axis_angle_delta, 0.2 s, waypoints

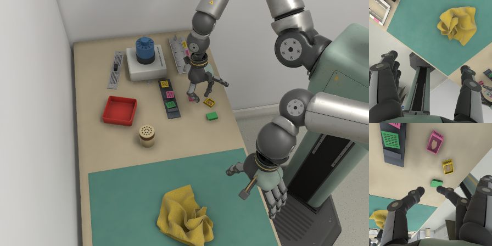R 209 -465 93, 3 20 -98, -98 19 1, 24, tips 0 -22 145, 23 100 132, 0 20 146, -23 102 129. L 479 -80 274, 0 0 -100, 0 -100 0, 126, tips 0 76 145, 23 -74 147, 0 -74 147, -23 -74 147. Base. Camera 909 22 1101, -45 -36 -81, -67 74 4

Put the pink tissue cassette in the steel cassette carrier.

right position: -2.2 -4.2 -0.4; rotation: -0.47 0.14 -0.87 14.7; gripper: 3.5; thumb: 0.0 -0.5 0.0; index: 0.0 0.4 -0.4; middle: 0.0 0.5 0.0; ring: 0.0 0.0 0.0
left position: 0.0 -0.1 0.0; rotation: -0.52 -0.82 -0.25 0.1
base: 0.0 0.0 0.0
